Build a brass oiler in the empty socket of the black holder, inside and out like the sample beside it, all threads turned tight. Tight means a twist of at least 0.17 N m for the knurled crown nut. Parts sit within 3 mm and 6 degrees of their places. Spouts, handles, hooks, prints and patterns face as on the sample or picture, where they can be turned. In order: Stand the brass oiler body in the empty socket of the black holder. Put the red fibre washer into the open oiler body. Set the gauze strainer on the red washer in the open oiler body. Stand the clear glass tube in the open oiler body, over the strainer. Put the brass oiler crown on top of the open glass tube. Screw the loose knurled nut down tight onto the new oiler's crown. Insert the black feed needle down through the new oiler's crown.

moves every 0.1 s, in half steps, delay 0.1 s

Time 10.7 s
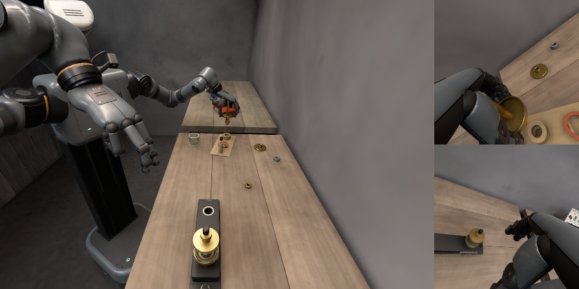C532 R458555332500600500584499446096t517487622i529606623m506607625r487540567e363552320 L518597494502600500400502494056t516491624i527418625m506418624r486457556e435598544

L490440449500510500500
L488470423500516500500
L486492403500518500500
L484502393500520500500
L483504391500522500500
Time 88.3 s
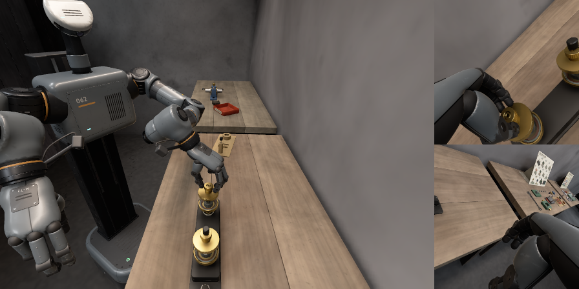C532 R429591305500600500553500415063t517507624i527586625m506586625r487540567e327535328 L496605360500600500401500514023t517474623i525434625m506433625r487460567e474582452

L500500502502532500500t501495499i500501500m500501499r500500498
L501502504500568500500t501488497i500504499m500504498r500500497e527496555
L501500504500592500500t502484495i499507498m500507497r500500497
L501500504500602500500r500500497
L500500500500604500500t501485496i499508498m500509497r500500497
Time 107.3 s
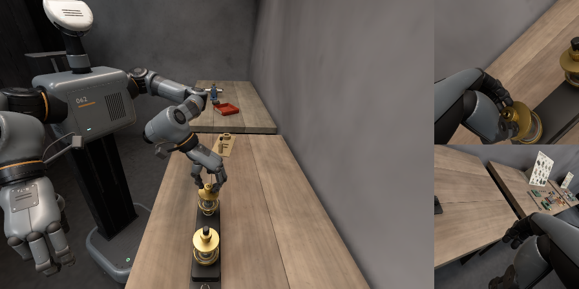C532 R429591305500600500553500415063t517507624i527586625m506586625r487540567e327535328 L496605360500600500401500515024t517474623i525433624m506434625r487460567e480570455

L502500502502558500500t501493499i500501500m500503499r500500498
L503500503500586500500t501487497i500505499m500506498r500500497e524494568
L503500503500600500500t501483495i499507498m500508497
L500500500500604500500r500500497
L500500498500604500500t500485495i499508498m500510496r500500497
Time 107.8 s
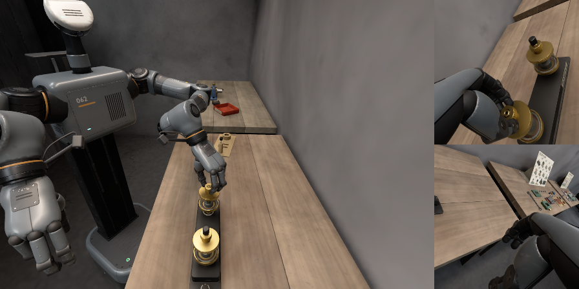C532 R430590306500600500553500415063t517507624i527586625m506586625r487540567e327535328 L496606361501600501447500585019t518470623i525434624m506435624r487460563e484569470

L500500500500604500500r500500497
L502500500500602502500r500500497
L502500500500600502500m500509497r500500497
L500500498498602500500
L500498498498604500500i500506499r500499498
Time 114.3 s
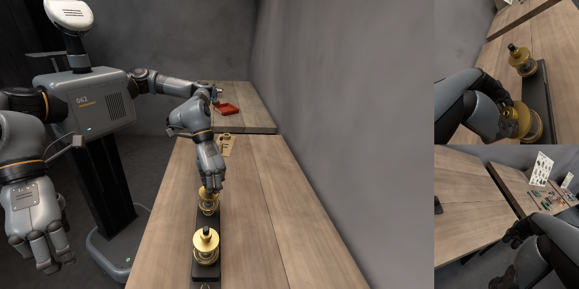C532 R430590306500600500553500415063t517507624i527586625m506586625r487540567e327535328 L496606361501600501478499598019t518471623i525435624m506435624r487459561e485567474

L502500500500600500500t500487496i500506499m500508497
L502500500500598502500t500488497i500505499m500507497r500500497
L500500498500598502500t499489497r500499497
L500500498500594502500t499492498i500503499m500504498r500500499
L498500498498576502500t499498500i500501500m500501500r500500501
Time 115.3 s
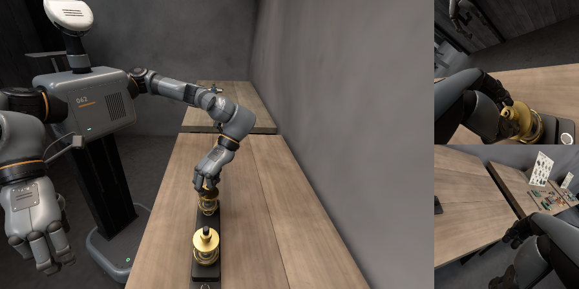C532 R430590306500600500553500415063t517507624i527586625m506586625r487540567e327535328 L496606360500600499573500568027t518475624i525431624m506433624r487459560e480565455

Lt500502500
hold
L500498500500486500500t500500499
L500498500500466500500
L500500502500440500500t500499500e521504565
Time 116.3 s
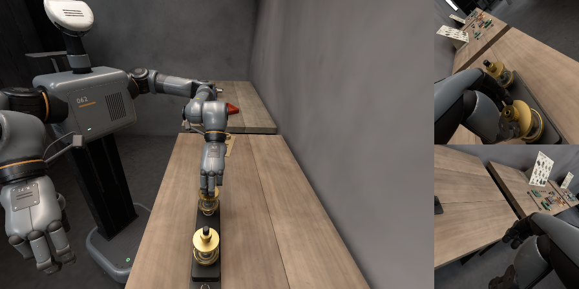C532 R430590306500600500553500415063t517507624i527586625m506586625r487540567e327535328 L496606361500600501476499597029t517476623i526431624m506430624r487460562e485567474

L500500500498398500500r500500504
L500500500500396500500r500500503
L500500500500394500500r500500502
L500500498500394500500e483492424
L500500498502402500500t499496500i500504500m500504500
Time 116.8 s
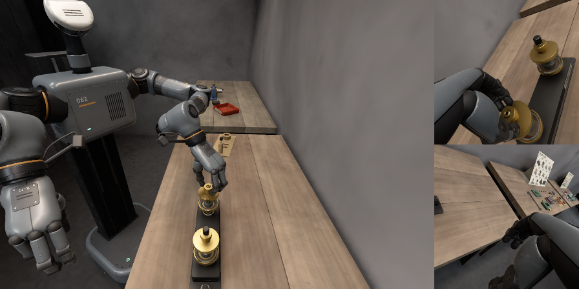C532 R430591306500600500553500415063t517507624i527586625m506586625r487540567e327535328 L496606360500600499406500535030t517476624i526430624m506430624r487460566e482569463

L500498500502424500500t499495500m500505500
L500500502502458500500i500504500
L501500504502502500500t500497500i500501500
L501502504502544500500t501491498i500503499m500504498r500500498e517490537
L502502502500578500500t501492498m500503498r500500497
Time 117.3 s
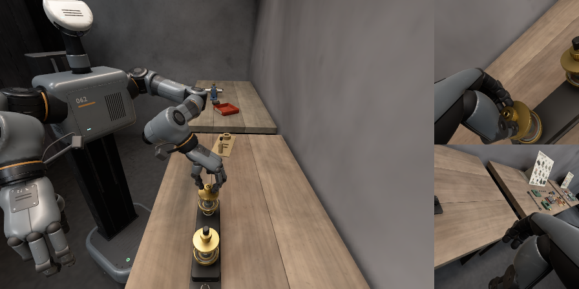C532 R429591305500600500553500415063t517507624i527586625m506586625r487540567e327535328 L496606360500600500403500525022t517472624i525434624m506434624r487460566e481568458

L502500502500598500500t501492498
L502500502502606500500t499491497i500504499m500503499r500500497
L502500502500606500500t498490497i500504499m500506498r500500497
L502500500500604500500t498488496i500506498m500506498
L502500500500600500500t498485495i499507498m500506498r500500497
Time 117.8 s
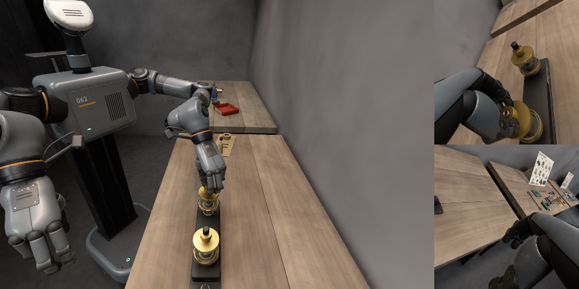C532 R430590306500600500553500415063t517507624i527586625m506586625r487540567e327535328 L496606361501600501472499596019t520470623i525435624m506435624r487460561e485568473

L502500500500598500500
L504498499498598500500t496486496m500507498r500499497
L502498498498600502500
L499500496500600502500t496489497i500507499m500504499
L495500497500584502500t501496499i500503500m500501500r500500501
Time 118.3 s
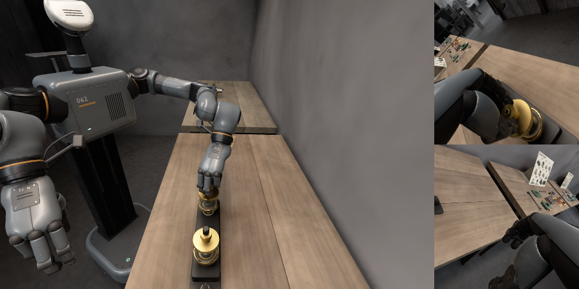C532 R430591306500600500553500415063t517507624i527586625m506586625r487540567e327535328 L497606360501600500558500582018t516470623i525432625m506438623r487459558e483566463

L493498497500560502500t502500500i500501500m500498500r500501501
L494498499500518500500t503502500i500500499m500496500
L496498501500478500500t501502500i500499499m500496500
L501500504500444500500m500497500e520500561
L503500503500420500500i500499500
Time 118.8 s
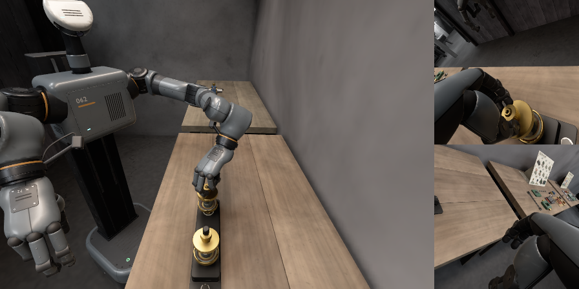C532 R430591306500600500553500415063t517507624i527586625m506586625r487540567e327535328 L496606360501600501547499588025t519473623i526431624m506433623r487460559e483566462

L500500502498412500500
L498498498498410500500i500501500
L498500498498410500500i500501500
L498500498498412500500t501499499
L500500498498428500500
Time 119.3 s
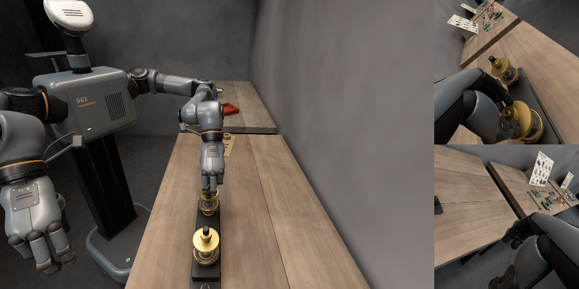C532 R429591306500600500553500415063t517507624i527586625m506586625r487540567e327535328 L496606361500600500474500597025t519474623i525432624m506433623r487460559e485565474

L500498498498450500500
L500498500500472500500
hold
Lt501499500
hold
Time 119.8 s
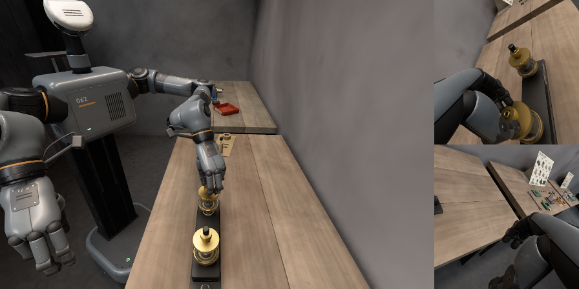C532 R430590306500600500553500415063t517507624i527586625m506586625r487540567e327535328 L496606361501600500452500588025t520474622i525432624m506433623r487460559e485565473

Lt497504501m500500501r500500508
Li500503501m500503501
hold
Li500504500m500504500
L500500500i499506500m500505500
Li499506500m500505500
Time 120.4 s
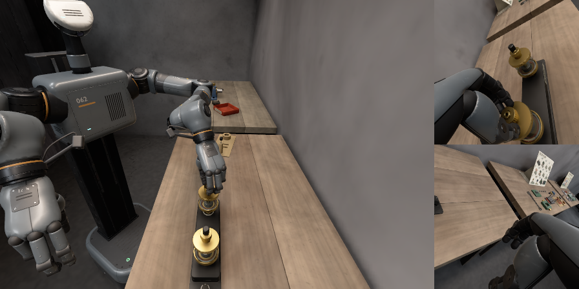C532 R430591305500600500553500415063t517507624i527586625m506586625r487540567e327535328 L496606360501600500452500588024t517477623i525437625m506437625r487460567e485565473

Lm500499500
Lt501486497i500505497m500505497r500500499
Lt503470491i499512495m500512494r500500497
Lt503466488i499515494m500515493
Lt502473491i499514495m500513495r500500497
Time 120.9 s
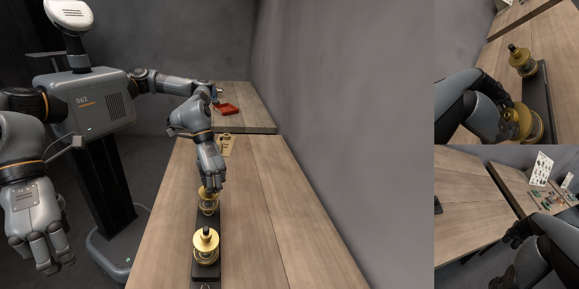C532 R430591305500600500553500415063t517507624i527586625m506586625r487540567e327535328 L496606360500600500452500588019t517473623i525438624m506439624r487460564e485565473

L500500500500504500500t502473490i499516494m500514494r500500497
L500500500500508500500t503472490r500500497
L500500502500516500500t503471490i499517494m500515493r500500497
L500500502500526500500t503468487i498519493m500517492r500500497
L500500502500532500500t503464485i498521492m500518491
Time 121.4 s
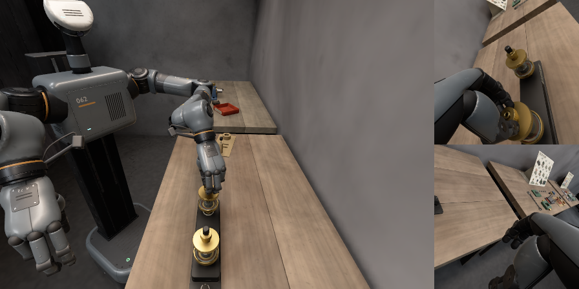C532 R430591305500600500553500415063t517507624i527586625m506586625r487540567e327535328 L496606360501600500463500593018t519473623i525438625m506439624r487460560e485565474

L500500502500534500500t503462483i498522491m500519490r500499497
L500500502500536500500t502462483
L500500500500538500500
L500500500500538500500m500518491r500499499
L498500500500536500500
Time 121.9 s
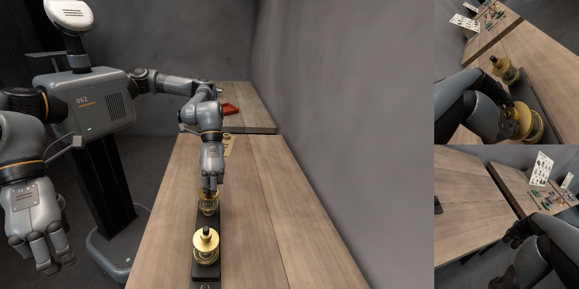C532 R430591305500600500553500415063t517507624i527586625m506586625r487540567e327535328 L496606360500600500499500600017t520473623i525438625m506441623r487458557e485565474

L498500500500534500500
L498500500500534500500
L498500502500530500500t499463483r500499500
L498500502500526500500
L498500502502516500500e499494488
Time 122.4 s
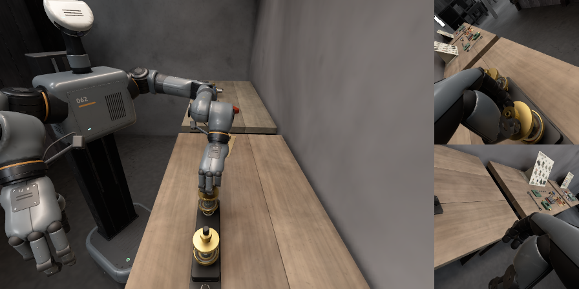C532 R430591305500600500553500415063t517507624i527586625m506586625r487540567e327535328 L496606360500600499523501597017t521472623i525438625m506441623r486457557e485565471

hold
L498500500500502500500
Lt497463483m500516492
Lt497470489i499518493m500513494
Lt498488497i499507498m500505498
Lt500501500i500499500m500500499
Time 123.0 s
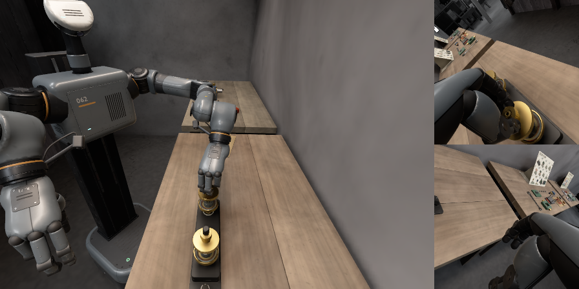C532 R430591305500600500553500415063t517507624i527586625m506586625r487540567e327535328 L496606360500600500525500597018t521473623i525437625m506441624r486457557e485565470

Li500499500m500499500
Lt500501500i500499500m500498500
L500500502500502500500t500501500i500498500m500498500
Lt499504500i501494500m500494500r500500501
Lt497505500i501493499m500490500r500501505
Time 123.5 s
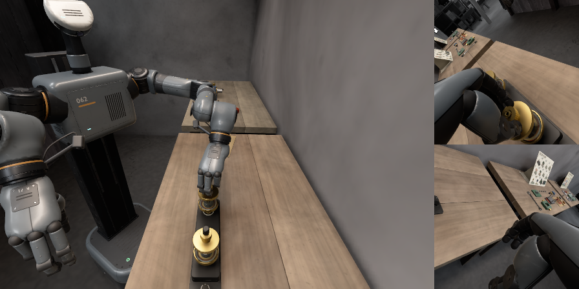C532 R430591305500600500553500415063t517507624i527586625m506586625r487540567e327535328 L496606360500600500526500596027t521477623i525432625m506436624r486457557e485565470

Lt496503500i500495499m500489500
L500498500t497500500i500498500m500494501r500501505
Lt498498500m500499501r500501505
hold
L500500500i500501500r500501503
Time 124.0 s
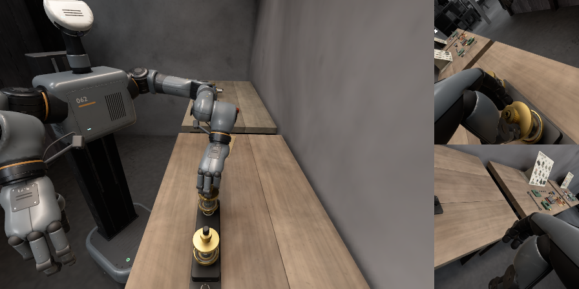C532 R430591305500600500553500415063t517507624i527586625m506586625r487540567e327535328 L496606360500600500526500596032t517477623i526429625m506429625r487459565e485565470

Lm500501500r500501502
hold
Lt500499500i500503500m500502500
Lt500496500i499506500m500505500
Lm500505500
Lt500496500i499506500m500505500
Lt500502500i499506500m500505500
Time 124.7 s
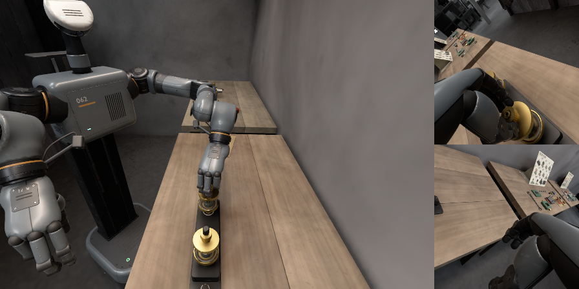C532 R430591306500600500553500415063t517507624i527586625m506586625r487540567e327535328 L496606360500600500526500596024t517475623i525434625m506434625r487460567e485565470

Li500501500m500505500
Lm500505500
Lm500505500
Lt501486497i499509497m500506497r500500499
Lt502475494i499515496m500510495r500500497
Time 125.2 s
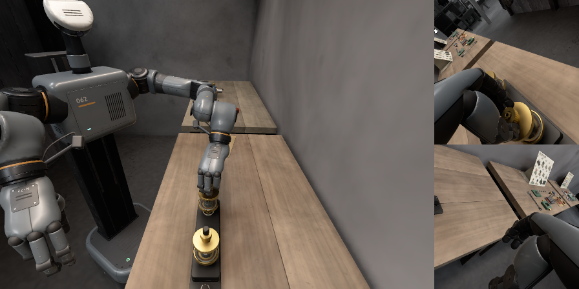C532 R430591305500600500553500415063t517507624i527586625m506586625r487540567e327535328 L496606360500600500526500596022t517476623i525437625m506440625r487460566e485565470

Lt502477494i499513496m500509495
L500500500500502500500t502475492i499514495m500510494r500500497
L498500502500506500500t502472490i499517494m500512494r500500497
L498500502500514500500t503468488i498518493m500514493r500500497
L500500500500522500500t503465486i498521492m500516492r500500497
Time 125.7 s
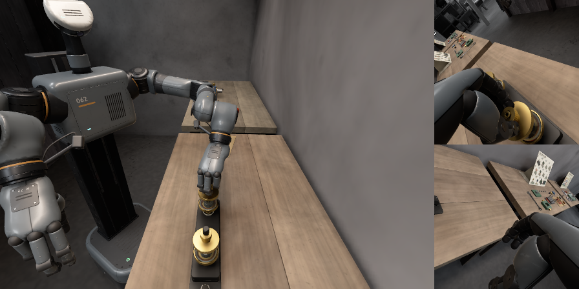C532 R430591305500600500553500415063t517507624i527586625m506586625r487540567e327535328 L496606360500600500531500595018t518474623i525438625m506440624r487460562e485565469

L500500500500528500500t504462483i498523490m500518491r500500497
L498500502500532500500m500517491
L498500502500532500500i498524490m500515492r500499498
L498500500500532500500r500499498
L498500500502532500500
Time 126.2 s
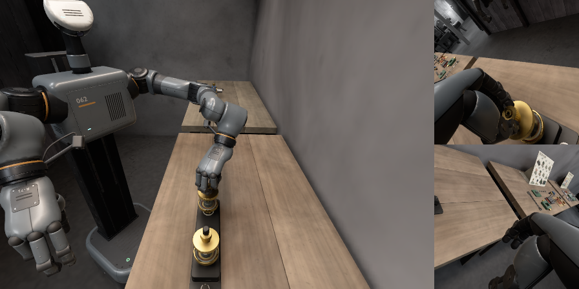C532 R430591305500600500553500415063t517507624i527586625m506586625r487540567e327535328 L496606360500600499556501583017t519473623i525437625m506443623r487459558e483565462

L498500502502532500500
L498500502500530498500t500463483i498526489m500513493r500499499
L498500502500528498500
L498500502500526500500
L498498502500524500500
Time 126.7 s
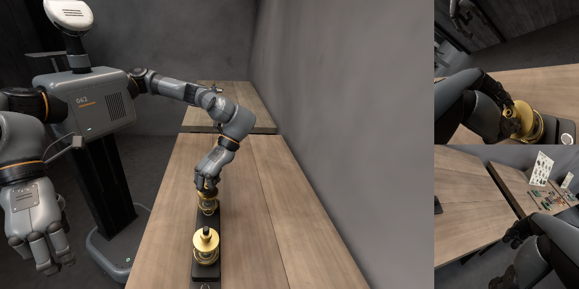C532 R430591305500600500553500415063t517507624i527586625m506586625r487540567e327535328 L496606360500600499577501564016t522472623i525437625m506443623r487458556e480564453

Lt497463483m500512494r500499500
L500500502502506500500
L498498502
Lt495463483
Lt497470489i498521492m500510495
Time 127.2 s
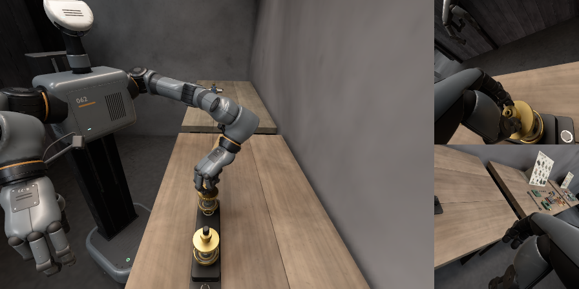C532 R430591305500600500553500415063t517507624i527586625m506586625r487540567e327535328 L496606360500600500580500560016t522472623i525437625m506443623r486457556e478563451

Lt498488497i499508498m500504499
Lt501500500i500499500m500500499
Lt500501500i500499500m500499500
Lt499501500i500498500m500498500
L500500502t499501500i500498500m500498500
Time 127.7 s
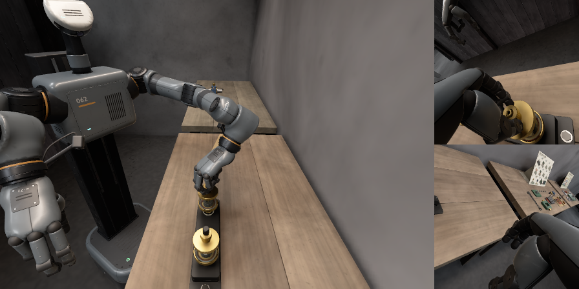C532 R430591305500600500553500415063t517507624i527586625m506586625r487540567e327535328 L496606360500600500580500560021t523475623i525434626m506441624r486457556e478563451

Lt499504499i501495499m500494500r500501501
Lt496506500i501494499m500488500r500501505
Lt495504500i500496499m500487500r500503506
Lt496500501m500491501r500502507
Lt497498500m500498501r500501505
Li500501500m500502501r500500504
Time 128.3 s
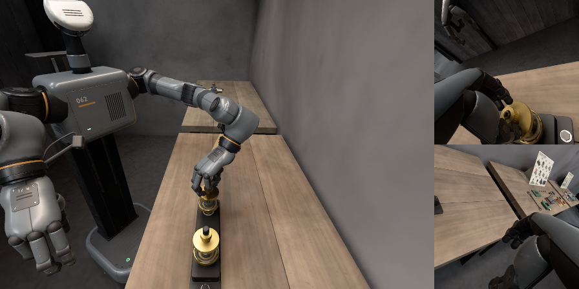C532 R430591306500600500553500415063t517507624i527586625m506586625r487540567e327535328 L496606361500600500580500560035t518479624i526429625m506427624r487460564e478563451

hold
Lt500499500
hold
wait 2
L500496500
L500486500
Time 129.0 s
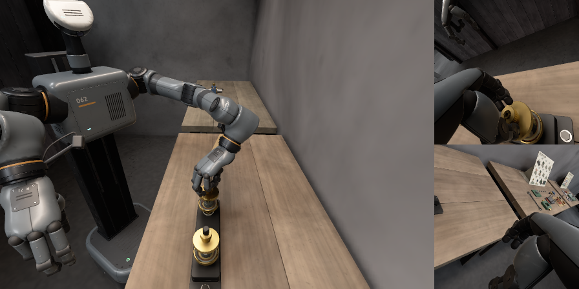C532 R430591305500600500553500415063t517507624i527586625m506586625r487540567e327535328 L496605360500600500580500560031t517477623i526429625m506429625r487460566e478563450

L500474500
L499450504e503474505
L500428508t500499500i500502500m500503500e506462509
L501436524500494500500t500497500i500501500m500502500
L506460544500486500500t501485497i499507499m500507498r500500498
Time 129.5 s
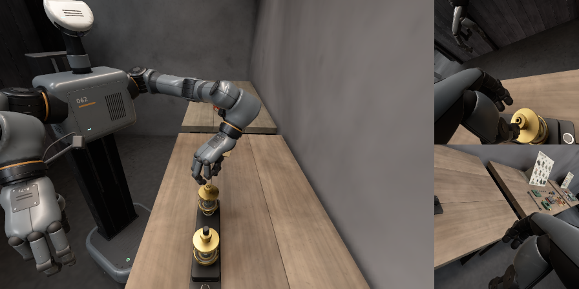C532 R429591305500600500553500415063t517507624i527586625m506586625r487540567e327535328 L496592363500600500579500561029t517476623i526431625m506431625r487460566e480557453

L511486565498478500500t500497500i500502500m500501500r500500501
L512504581498472500500t501490498i500506499m500506498r500500499
L514514595500466500500t499506502i500498501m500498501r500500501
L511516602500464500500e508508634
L509516603498466502500t499506501e495498632
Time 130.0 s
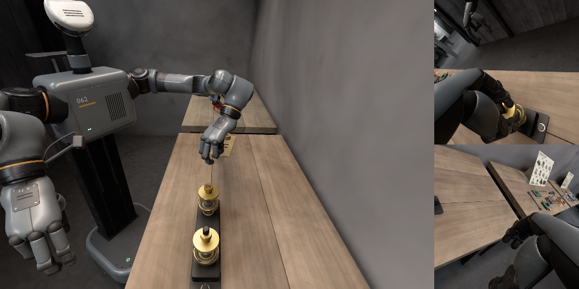C532 R430590306500600500553500415063t517507624i527586625m506586625r487540567e327535328 L500593388501600499556500583023t517473624i525433625m506433624r487460566e486561485

L510516604500466502500i500499500
L512516604500466500500
L512516604500466500500
L512518604500466502500
L512516604500466502500
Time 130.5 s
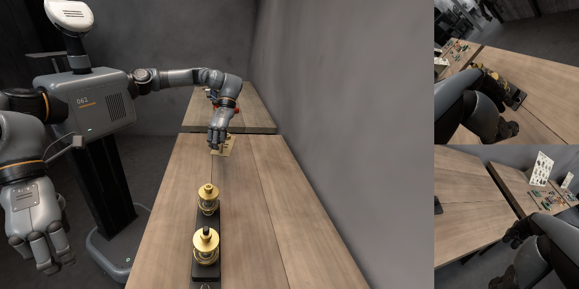C532 R430590306500600500553500415063t517507624i527586625m506586625r487540567e327535328 L503598417500600499526501597025t517474623i525432625m506433625r487460566e477557518

L512516604500466500500e433444591
L512518604500466500500e424432581
L512518604500466502500e420424563
L513516600500466502500
L512514588500466500500
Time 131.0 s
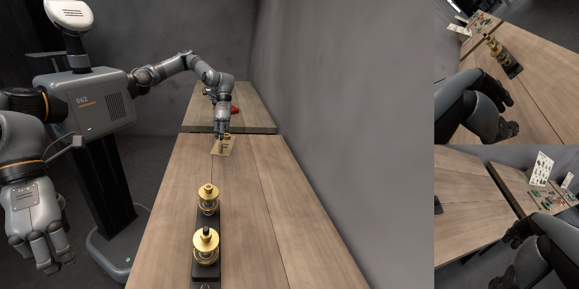C532 R430591306500600500553500415063t517507624i527586625m506586625r487540567e327535328 L506602445501600498493502600025t517474623i525432625m506433625r487460566e457538538

L508514572500468500500
L508522560500478500500
L507530550502488500500
L505534532502494502500
L503530514
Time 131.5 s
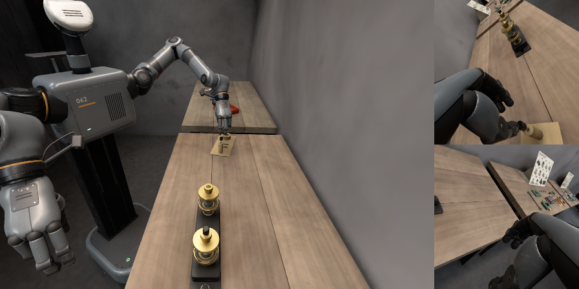C532 R429590306500600500553500415063t517507624i527586625m506586625r487540567e327535328 L508608457501600498478502598025t517474623i525432625m506433625r487460566e447529541

L501518504500500500500
hold
hold
hold
hold
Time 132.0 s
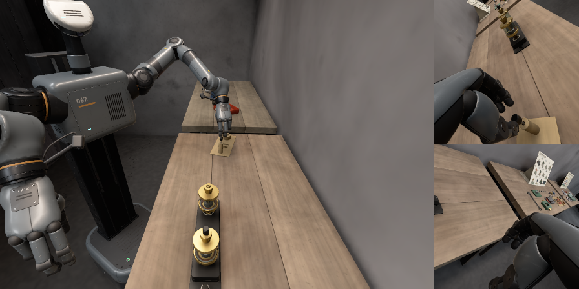C532 R429590306500600500553500415063t517507624i527586625m506586625r487540567e327535328 L508611458501600498478502598025t517474623i525432625m506433625r487460566e447529541

L500506500
L500512500
L500522500
L500528500
L500526502
L500516500
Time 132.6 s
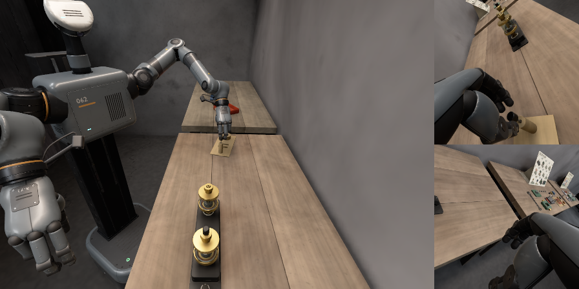C532 R430591306500600500553500415063t517507624i527586625m506586625r487540567e327535328 L508616458501600498478502598025t517474623i525432625m506433625r487460566e449531541

L500506500
L498502500
Lt500497500i500503500m500503500
Lt500495500i499506500m500505500
Lm500505500
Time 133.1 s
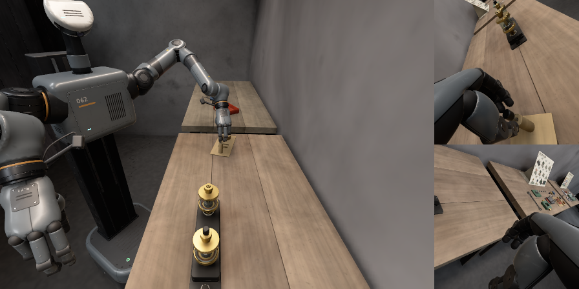C532 R430591306500600500553500415063t517507624i527586625m506586625r487540567e327535328 L508617458501600498478502598020t517471623i525435625m506435625r487460566e449532541

Lt500496500i499506500m500505500
Lt500496500i499506500m500505500
Li499506500m500505500
Lt500496500i499506499m500505499
Lt500499499i500502499m500501499
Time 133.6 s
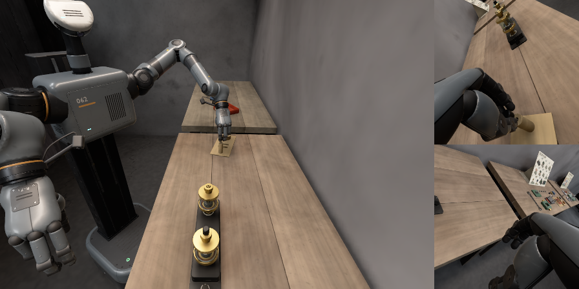C532 R430591306500600500553500415063t517507624i527586625m506586625r487540567e327535328 L508617458501600498478502598010t516468624i524442625m506441625r487460566e449532541

Lt501494499i500503499m500502499r500500499
Lt501490497i500504498m500503498r500500497
Lt501489497i500505498m500504498
Lt501489497i499507498m500505498r500500497
Lr500500497
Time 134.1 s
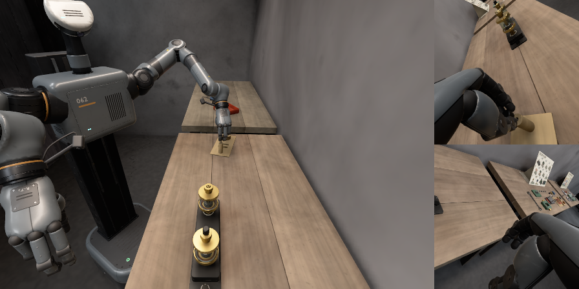C532 R430591306500600500553500415063t517507624i527586625m506586625r487540567e327535328 L508617458501600498478502598008t516466623i524443625m506442624r487460563e449532541

Lr500500497
Lm500505498r500500497
L500498500
L500488500r500499497
L500474500
